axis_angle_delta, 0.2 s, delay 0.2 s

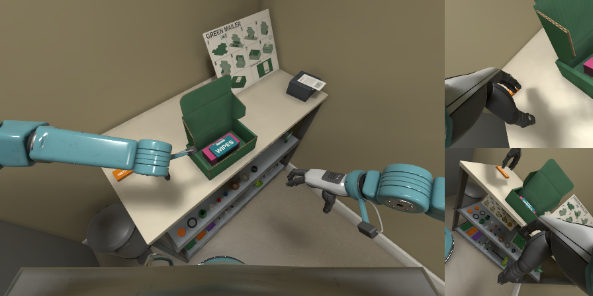R 318 -241 114, 0 0 -100, 71 71 0, 96, tips 15 -12 123, 21 104 125, 4 106 125. L 410 195 109, 0 0 -100, -76 -65 0, 68, tips 15 -5 125, 21 -88 126, 4 -89 125. Base. Head 0 54. Camera 119 0 623, 58 0 -81, 0 -100 0

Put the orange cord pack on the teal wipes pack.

right position: 0.0 0.0 0.0; rotation: -1.00 -0.04 -0.04 0.1; thumb: 0.0 0.0 0.0; index: 0.0 0.2 -0.1; middle: 0.0 0.0 -0.1
left position: 3.2 9.6 -0.4; rotation: -0.03 -0.01 1.00 0.5; gripper: 6.9; thumb: 0.0 0.0 0.0; index: 0.0 0.1 0.0; middle: 0.0 0.0 0.0
